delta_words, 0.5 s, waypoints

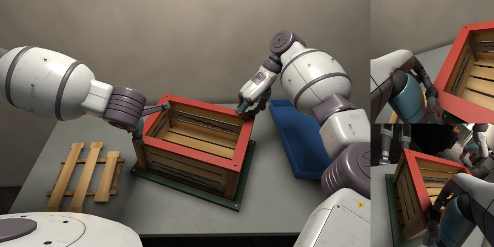R 209 580 613, -2 100 0, -88 -1 -47, 11, tips 25 35 133, 26 78 136, 9 56 79. L -182 577 520, 1 100 0, 45 0 -89, 10, tips 25 -36 133, 26 -78 135, 9 -55 79. Base. Camera 764, -2 71 71, 100 3 0

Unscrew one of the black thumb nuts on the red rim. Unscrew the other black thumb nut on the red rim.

R left 1 down 1 near 2 ccw 28 tipright 1 close 11t498501499i502492497m500500500 L down 1 near 1 ccw 28 tipleft 1 close 10t500495498i501506497m500501501 B500500500
